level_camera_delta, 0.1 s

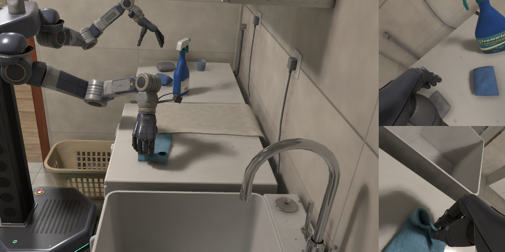R -99 702 1106, 0 99 14, -1 14 -99, 1, tips 15 37 126, 21 53 126, 4 53 127, -13 48 122, -28 50 109. L -176 566 1936, 0 100 0, -100 0 -4, 96, tips 15 12 123, 21 -106 124, 4 -106 125, -13 -107 122, -28 -104 102. Camera 744, 2 47 88, 100 -5 0

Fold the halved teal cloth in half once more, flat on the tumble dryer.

R500501501500500500528t500483498i500519500m500520499r499524500l500523501 L500500501500500500500
